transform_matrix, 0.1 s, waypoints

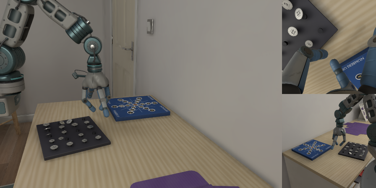R 495 -211 70, 3 0 -100, 100 8 3, 14, tips 0 -16 157, 124 0 139, 0 16 157, -124 0 138. Base. Camera 321 -1077 403, 38 88 -29, 92 -39 3
matrix: -0.081 0.996 0.033 0.495 0.997 0.081 0.003 -0.211 0.000 0.033 -0.999 0.070; gripper: 0.014; thumb: 0.000 -0.016 0.157; index: 0.124 0.000 0.139; middle: 0.000 0.016 0.157; ring: -0.124 0.000 0.138
base: 0.000 0.000 0.000

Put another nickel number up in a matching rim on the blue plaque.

matrix: -0.081 0.997 0.006 0.450 0.997 0.081 -0.001 -0.241 -0.002 0.006 -1.000 0.070; index: 0.124 0.000 0.138; middle: 0.000 0.016 0.158
